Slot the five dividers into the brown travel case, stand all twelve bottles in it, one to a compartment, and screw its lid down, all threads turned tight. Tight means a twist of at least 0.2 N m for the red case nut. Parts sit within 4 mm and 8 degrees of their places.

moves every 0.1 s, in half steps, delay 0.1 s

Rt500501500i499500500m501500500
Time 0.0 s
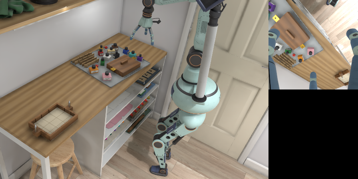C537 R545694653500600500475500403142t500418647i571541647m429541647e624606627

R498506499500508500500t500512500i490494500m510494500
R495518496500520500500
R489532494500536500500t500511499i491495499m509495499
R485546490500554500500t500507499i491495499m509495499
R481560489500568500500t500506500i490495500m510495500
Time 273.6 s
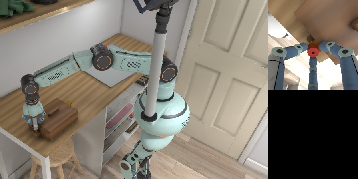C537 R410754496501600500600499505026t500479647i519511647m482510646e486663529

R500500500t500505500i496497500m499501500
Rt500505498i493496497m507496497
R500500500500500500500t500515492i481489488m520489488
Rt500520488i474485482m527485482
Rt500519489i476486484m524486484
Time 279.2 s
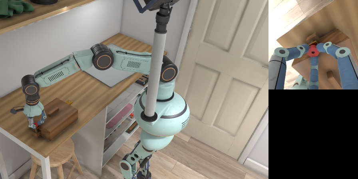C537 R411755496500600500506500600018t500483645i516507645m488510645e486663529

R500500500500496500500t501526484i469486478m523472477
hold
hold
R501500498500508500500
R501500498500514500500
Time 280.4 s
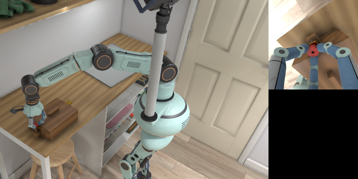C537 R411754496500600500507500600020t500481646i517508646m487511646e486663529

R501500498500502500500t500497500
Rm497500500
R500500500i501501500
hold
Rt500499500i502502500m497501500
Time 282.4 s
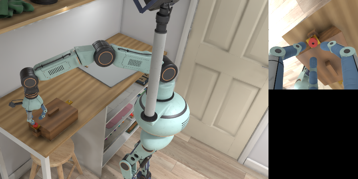C537 R411745496500600500508500600036t500474647i523513647m478513647e487658530

hold
B500499500
B500497500
B500493500
B500489500
B500486500
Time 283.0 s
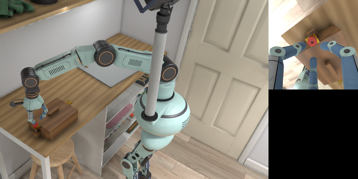C537 R412745498501600500508500600036t500474647i523513647m478513647e489658532

B500483500
B500480500
B500477500
B500474500
B500471500
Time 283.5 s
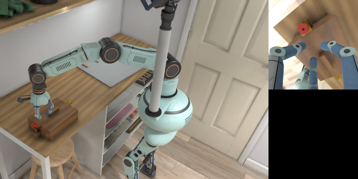C537 R419745508501600500508500600036t500474647i523513647m478513647e495658542

B500469500
B500467501
B500465501
B500464500
B500463500
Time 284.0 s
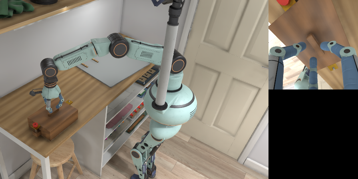C537 R429745523500600500508500600036t500474647i523513647m478513647e506658557

B500462500
B500462500
B500462500
B500462500
B500462500
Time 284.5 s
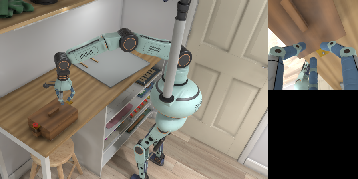C537 R441745541500600500508500600036t500474647i523513647m478513647e517658575

B500463500
B500465500
B500466500
B500469501
B500471501
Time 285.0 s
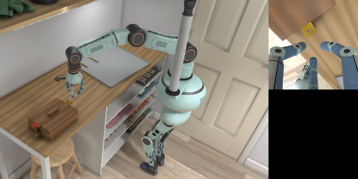C537 R451745557500600500508500600036t500474647i523513647m478513647e528658591

B500473500
B500475500
B500478500
B500482500
B500485500
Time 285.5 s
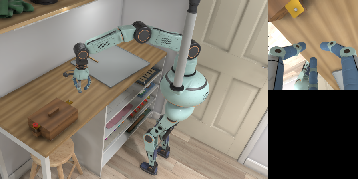C537 R458744568500600500508500600036t500474647i523513647m478513647e535658601

B500488500
B500492500
B500496500
B502499500
B506500500
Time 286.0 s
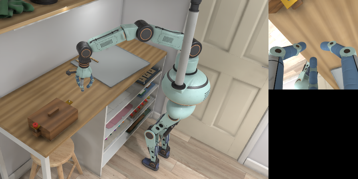C537 R460745571500600500508500600036t500474647i523513647m478513647e537658605

B509500500
B507500500
hold
hold
hold
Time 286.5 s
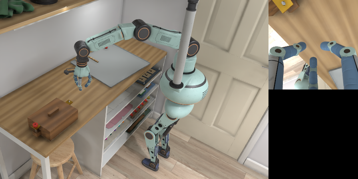C537 R458745572501600500508500600036t500474647i523513647m478513647e534658606

hold
hold
hold
hold
R504500518500490500500
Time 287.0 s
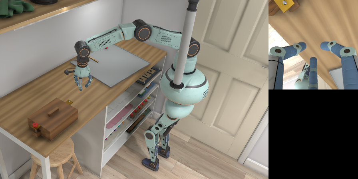C537 R458745572500600500508500600036t500474647i523513647m478513647e535658606

R506500541500480500500
R508498569500468500500
R511498592500456500500
R514500610502446501500
R518500624502438501500
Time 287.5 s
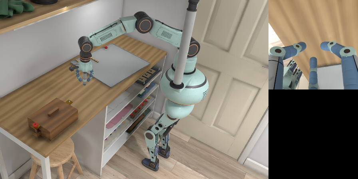C537 R461745593500600500473499596036t500474647i523513647m478513647e537646617

R518498628502436501500
R517498632503436499500
R518500630503436499500
R518500630503434499500
R518500630503434499500
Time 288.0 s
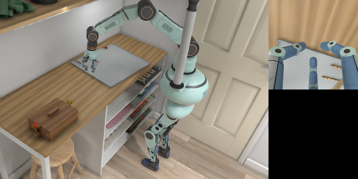C537 R465744629499600501422498563036t500474647i523513647m478513647e540636635

R518500628503436499500
R518500630503434499500
R518498628503434499500
R518500628503436499500
R518500628504436500500
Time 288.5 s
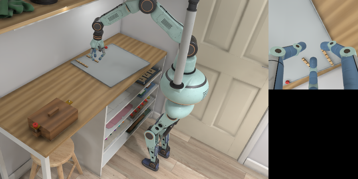C537 R471744669498600501400498500036t500474647i523513647m478513647e543634653

R518500630504436500500
R518500628504436500500
R518500628504434500500
R518500630503434499500
R516500628503436499500
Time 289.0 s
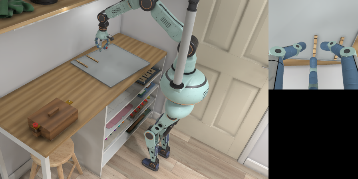C537 R475744701497600502415499447036t500474647i523513647m478513647e546638670

R518500628504436500500
R518500630504436500500
R519502627504436500500
R515510608504444500500
R511520592504454500500
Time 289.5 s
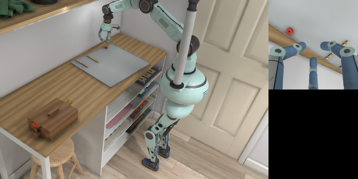C537 R480745735496600502459500409036t500474647i523513647m478513647e548650687

R510534576504462500500
R509548561504470500500
R505562543502478501500
R502568529502486501500
R501558515502494501500
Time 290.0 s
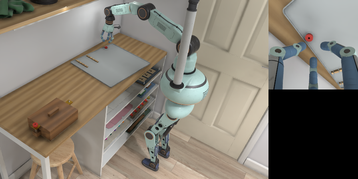C537 R481759750496600503484502401036t500474647i523513647m478513647e547667696

R500544504
R500524500
hold
hold
hold
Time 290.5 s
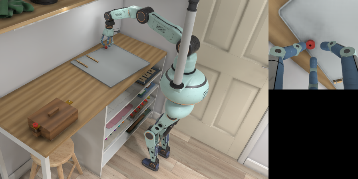C537 R482765750496600503485503401036t500474647i523513647m478513647e547671697

R499516504
R499532508
R500538506
R499530502t500506500i494497500m505497500
R500520500i491495500m509495500
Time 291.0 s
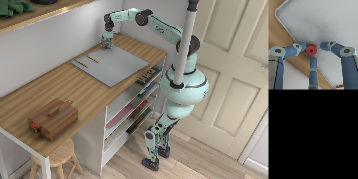C537 R481772752496600503485503401034t500475647i522513647m479513647e546677698

R500508500t500506500i495497500m504497500
Rt500506500i495497500m505497500
Rt500504498i496498498m504498498
Rt500508496i490494495m510494495
Rt500512493i484491490m516490490
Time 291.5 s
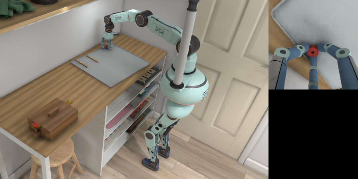C537 R481773752496600503485503401021t500481647i515509647m484510647e546678698

Rt500513494i484490491
Ri485491491m515490491
R500498500
R500484500
R500468500
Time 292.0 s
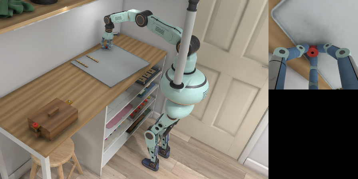C537 R481772752496600503485503401019t500482646i514509646m486509646e546677698

R502464501
R502470501
R500482500
hold
hold
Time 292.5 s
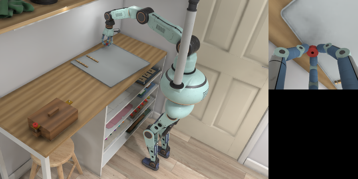C537 R482766752496600503485503401019t500482646i514509646m486509646e547672697

hold
B500502500
B499507500
B499514500
B498521500
B498526500
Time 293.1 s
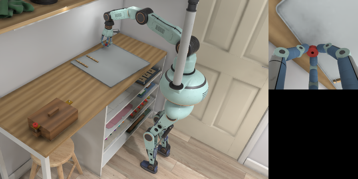C537 R479766747496600503485502401019t500482646i514509646m486509646e544672693

B497530500
B497532500
B497532500
Ri486491492m514489492 B498531500
B498527500
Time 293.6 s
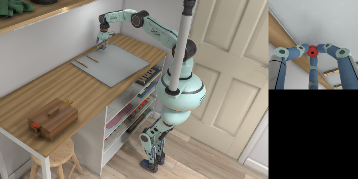C537 R471766732496600503485503401019t500482646i514509646m485509646e536672677

B498521500
B498514500
B499507500
R501500503
hold
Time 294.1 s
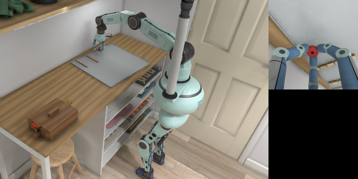C537 R468765725496600503485503401019t500481646i514509646m485509646e533672671

hold
hold
hold
R501478498
R500454494500498500500
